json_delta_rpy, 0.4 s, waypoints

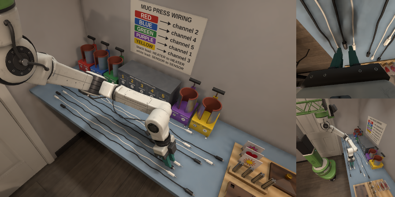R 592 -380 43, 0 -42 -91, 100 -1 0, 22. Base. Camera 228 -443 736, 63 36 -69, 55 -83 8

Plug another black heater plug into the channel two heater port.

{"arm": {"position": {"x": 0.9, "y": -1.9, "z": -26.0}, "rotation": {"roll": -0.1, "pitch": -0.1, "yaw": 0.1}}}
